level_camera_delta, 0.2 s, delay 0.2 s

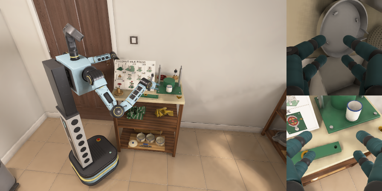R 95 747 1258, 37 56 74, 89 0 -45, 66, tips 19 -41 131, 19 41 131, -19 41 131, -19 -41 131. L -213 812 1720, 50 86 11, 84 -51 15, 25, tips 19 21 131, 19 -20 131, -19 -20 131, -19 20 131. Base. Camera 907, 0 56 83, 100 0 0

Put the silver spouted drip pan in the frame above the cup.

R500500500500500500501t500499500i500500500m500500500r500500500 L500508500498498499499t500500500i500500500m500500500r500500500 B500500500
